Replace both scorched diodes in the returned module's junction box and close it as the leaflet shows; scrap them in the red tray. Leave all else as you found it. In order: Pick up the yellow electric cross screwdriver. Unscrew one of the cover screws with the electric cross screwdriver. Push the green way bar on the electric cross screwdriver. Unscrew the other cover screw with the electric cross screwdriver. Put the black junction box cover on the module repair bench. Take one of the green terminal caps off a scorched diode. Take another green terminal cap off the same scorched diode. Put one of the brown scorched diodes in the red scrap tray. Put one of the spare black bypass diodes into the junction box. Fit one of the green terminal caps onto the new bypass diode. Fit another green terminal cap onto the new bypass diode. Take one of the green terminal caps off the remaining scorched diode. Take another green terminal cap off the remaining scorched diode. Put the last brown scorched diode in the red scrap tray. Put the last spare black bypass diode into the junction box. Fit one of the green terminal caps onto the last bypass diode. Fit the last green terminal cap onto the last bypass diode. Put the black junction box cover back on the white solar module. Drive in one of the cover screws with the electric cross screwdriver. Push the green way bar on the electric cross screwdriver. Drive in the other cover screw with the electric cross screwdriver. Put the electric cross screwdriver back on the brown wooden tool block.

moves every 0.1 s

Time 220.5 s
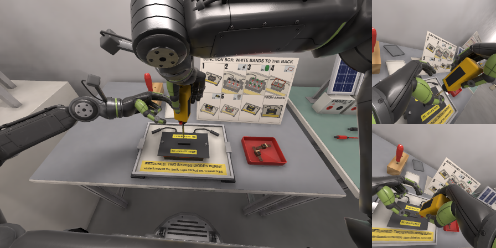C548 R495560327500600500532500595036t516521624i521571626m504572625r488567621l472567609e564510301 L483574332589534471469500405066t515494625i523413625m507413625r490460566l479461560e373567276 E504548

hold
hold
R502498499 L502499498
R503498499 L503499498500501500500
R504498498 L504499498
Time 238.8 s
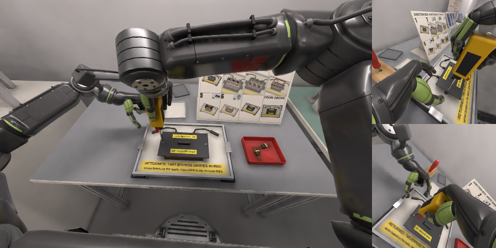C548 R475569329499600501489499599035t523523624i520573626m503571625r488564622l472567609e556518307 L462591340550571450429500430066t515494625i524413626m507413625r490460566l479461560e379568286 E504548

R502508498499504499500
R502508498500504499500
R502507498499504499500
R502507498499504499500
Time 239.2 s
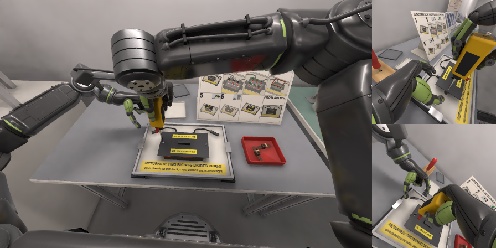C548 R475569329500600500495500600035t523523624i520573626m503571625r488564622l472567609e554517307 L462591340550571450429500430066t515494625i524413626m507413625r490460566l479461560e379568286 E504548

Rt496532489m501490498
R502507498
R502507498499501500500
hold
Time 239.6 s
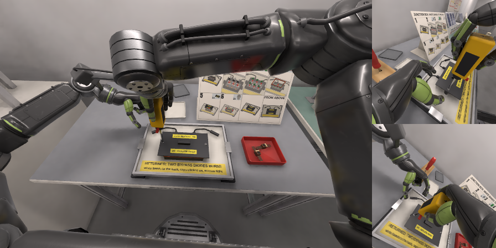C548 R475570329499600500497499600035t522523624i520574626m503572626r487564622l472567609e554517307 L462591340550571450429500430066t515494625i524413626m507413625r490460566l479461560e379568286 E504548

hold
hold
hold
hold
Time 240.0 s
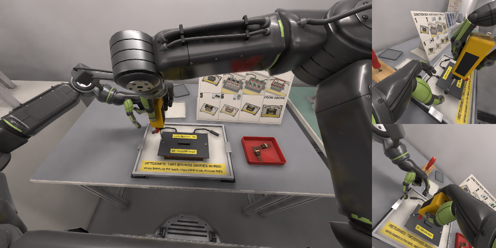C548 R475570329499600500498500600035t522523624i520574626m503572626r487565622l472567609e554517307 L462591340550571450429500430066t515494625i524413626m507413625r490460566l479461560e379568286 E504548

hold
R502507498
Rt499532489r500497499
R501507498
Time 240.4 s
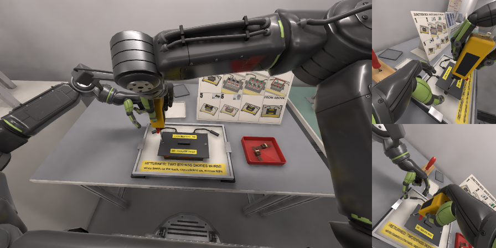C548 R475570329499600500497500600036t519522624i521573626m503573626r487565622l472567609e554517307 L462591340550571450429500430066t515494625i524413626m507413625r490460566l479461560e379568286 E504548

R501507498
Rt506534488i500480494m500488496
Rt516535488i499484496
Rt523536488i499487497m498485496
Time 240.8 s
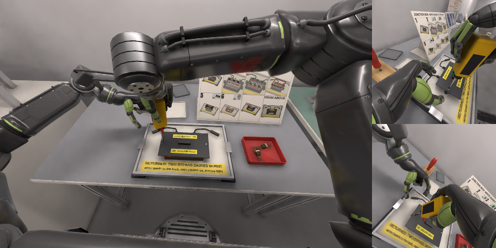C548 R475570329499600501495499600036t505520623i522568625m505574626r487565622l472567609e554518307 L462591340550571450429500430066t515494625i524413626m507413625r490460566l479461560e380568286 E504548

Rt525537487i498487496
hold
hold
R503505499499497499500
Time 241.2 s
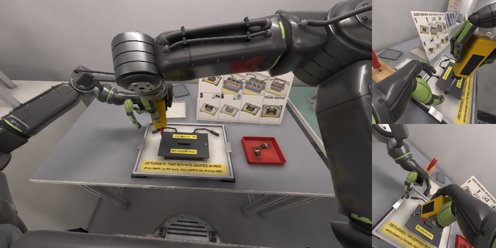C548 R475570328499600501493499600036t507520624i522569625m505575626r487564622l472567609e554518307 L462591340550571450429500430066t515494625i524413626m507413625r490460566l479461560e379568286 E504548

R503503499500491499500e507502500
R503501499500489500500
R502498499499488500500i498484496m498486496r500500499
R501497500499488500500
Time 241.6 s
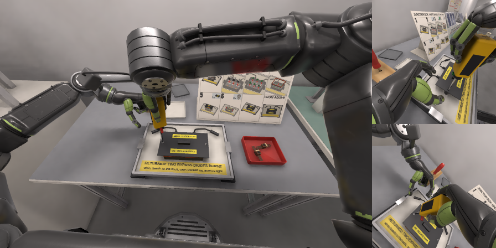C548 R475569328500600500475500597037t514521624i522571625m503574626r487563621l472567609e559519307 L462591340550571450429500430066t515494625i524413626m507413625r490460566l479461560e379568286 E504548

R500495500500488500500
R500494499501488500500t515536487i498481495m500488496r500499500
R500493499500488500500
R501493499500490500500
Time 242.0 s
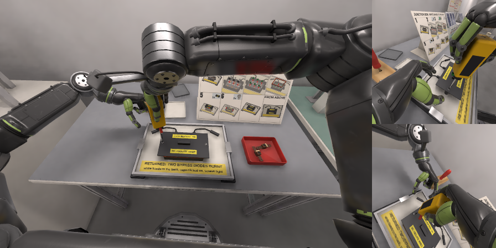C548 R475569328500600499454501589036t522522624i520573626m502573626r487561620l472567609e564522307 L462591340550570450429500430066t515494625i524413626m507413625r490460566l479461560e379568285 E504548

R500492498501493501500t510534487i500478494r500502501
R500492498501494501500t509533487r500504501
R500492498500494501500
R501492498500495500500r500501500e503498499
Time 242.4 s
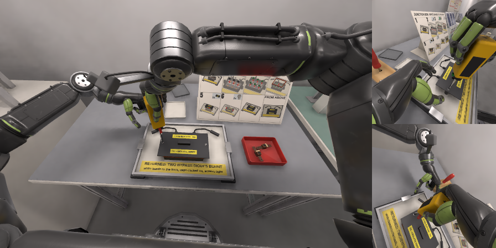C548 R475569328500600500445500583034t527523624i521573626m502571625r487565621l472567609e566524308 L462591340550570450429500430066t515494625i524413626m507413625r490460566l479461560e379568285 E504548

R501492498500496500500t504532488m501491497r501496499e502497499
R500492498500496501500t492532489m502490497r501496499e502500500
R500492498500496501500e502501500
R502495497499500500500t492532489m502491497r500501500
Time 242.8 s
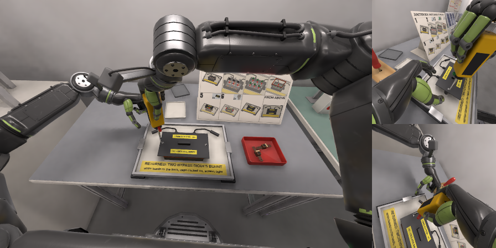C548 R475567328500600501439499580035t524523624i520573626m503571626r488563621l472567609e567523308 L462591340550571450429500430066t515494625i524413626m507413625r490460566l479461560e379568286 E504548

R502500499499503500500
R502500500499503500500t498532488i500478494r500498499
Rm501489496r501496499
hold
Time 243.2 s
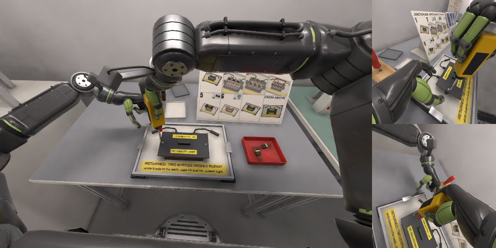C548 R475567328500600500442500582035t523522624i521573626m504572626r488563621l472567609e567523308 L462591340550570450429500430066t515494625i524413626m507413625r490460566l479461560e379568286 E504548

R501499498t500532488
hold
Rt501533488r500499500
hold
